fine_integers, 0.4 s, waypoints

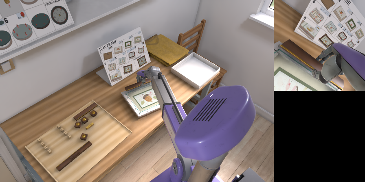R 811 -311 73, 2 0 -100, 99 -10 2, 25, tips 16 25 122, 23 66 123, 6 66 123, -8 28 64, -17 31 57. Base. Camera -173 553 1390, 52 -44 -73, -60 -80 6
81129,-31060,7336,23179,20969,291,2547,1562,2525,12184,2325,6587,12309,580,6558,12310,-765,2838,6407,-1695,3087,5663,0,0,0

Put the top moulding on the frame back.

80800,-31402,6952,23066,21039,373,1099,1602,3772,11814,2255,5974,12193,557,5856,12077,-783,2846,6233,-1646,3094,5750,-29,55,-1
